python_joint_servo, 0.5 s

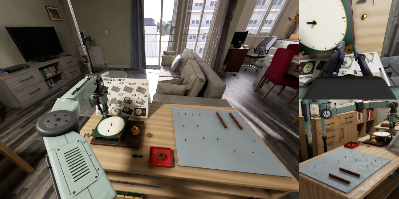R joints -42 102 100 51 -105 -89 -164, 872 202 104, 0 0 -100, 40 92 0, 24. Torso joints 587. Base. Camera 242 -15 606, 82 -13 -56, -16 -99 0
arm.servo_j([-0.742, 1.774, 1.749, 0.887, -1.839, -1.561, -2.860])
arm.gripper.move(0.024)
torso.move(0.587)
base.move(0.000, 0.000, 0.000)

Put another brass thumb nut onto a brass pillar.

arm.servo_j([-0.748, 1.772, 1.749, 0.901, -1.836, -1.560, -2.866])
arm.gripper.move(0.016)
